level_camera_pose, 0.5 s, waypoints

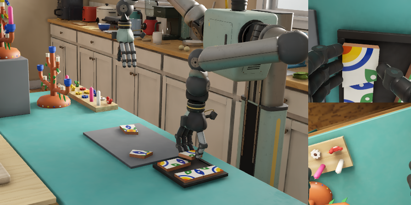R -123 355 1955, 0 100 0, 36 0 -93, 126, tips 0 -75 145, 23 74 147, 0 74 147, -23 74 147. L 144 550 1377, -3 100 3, 54 4 -84, 42, tips 0 31 145, 23 -29 146, 0 -29 146, -23 -29 146. Base. Camera 599, 1 27 96, 100 -3 0
R469589739500600500536500407126t500500500i500500500m500500500r500500500 L536638594497600503554504416042t500500500i500500500m500500500r500500500 B500500500

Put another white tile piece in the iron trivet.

L536640594498600502555503416028t500490497i500505499m500505499r500506499
